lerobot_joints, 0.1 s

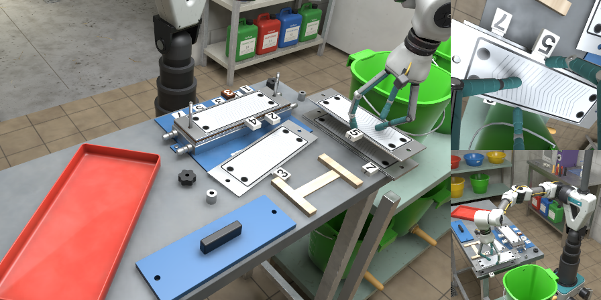R joints 105 4 -99 43 110 -97 -126, 725 -41 65, -17 3 -99, -95 25 17, 59, tips 0 -14 193, 46 11 199, -45 11 199. Torso joints 285. Base. Camera 987 -840 587, -51 58 -63, 72 69 7
{"j1.pos": 104.6, "j2.pos": 3.6, "j3.pos": -99.0, "j4.pos": 42.7, "j5.pos": 109.7, "j6.pos": -97.4, "j7.pos": -126.3, "grip.pos": 34, "thumb_x.pos": 0.0, "thumb_y.pos": -13.6, "thumb_z.pos": 193.3, "index_x.pos": 45.9, "index_y.pos": 10.9, "index_z.pos": 199.2, "middle_x.pos": -45.5, "middle_y.pos": 11.0, "middle_z.pos": 199.0, "t1.pos": 284.5, "forward.pos": 0.0, "left.pos": 0.0, "turn_left.pos": 0.0}

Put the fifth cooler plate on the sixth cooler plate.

{"j1.pos": 103.2, "j2.pos": 3.9, "j3.pos": -99.4, "j4.pos": 43.6, "j5.pos": 108.8, "j6.pos": -95.5, "j7.pos": -126.1, "grip.pos": 25, "thumb_x.pos": 0.0, "thumb_y.pos": -13.3, "thumb_z.pos": 193.4, "index_x.pos": 7.2, "index_y.pos": 4.2, "index_z.pos": 191.6, "middle_x.pos": -6.6, "middle_y.pos": 4.3, "middle_z.pos": 191.3, "t1.pos": 284.9, "forward.pos": 0.1, "left.pos": -0.1, "turn_left.pos": 0.0}
